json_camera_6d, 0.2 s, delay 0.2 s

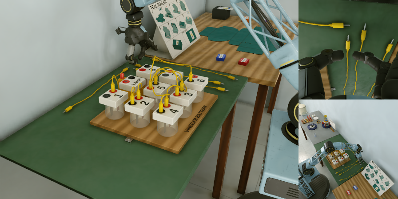R -53 -185 1417, 5 81 58, 48 -53 70, 19, tips 0 -22 158, 30 124 157, 0 20 160, -30 125 157. Base. Camera 598, 0 -87 -50
{"arm": {"position": [-0.053, -0.185, 1.417], "rotation": [-0.874, -0.244, 0.421, 0.483, -0.532, 0.695], "gripper": 0.019, "thumb": [0.000, -0.022, 0.158], "index": [0.030, 0.124, 0.157], "middle": [0.000, 0.020, 0.160], "ring": [-0.030, 0.125, 0.157]}, "base": [0.000, 0.000, 0.000]}

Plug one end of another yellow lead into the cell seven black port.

{"arm": {"position": [-0.052, -0.165, 1.431], "rotation": [-0.869, -0.249, 0.427, 0.491, -0.531, 0.690], "gripper": 0.019, "thumb": [0.000, -0.022, 0.158], "index": [0.030, 0.125, 0.157], "middle": [0.000, 0.020, 0.160], "ring": [-0.030, 0.125, 0.157]}, "base": [0.000, 0.000, 0.000]}
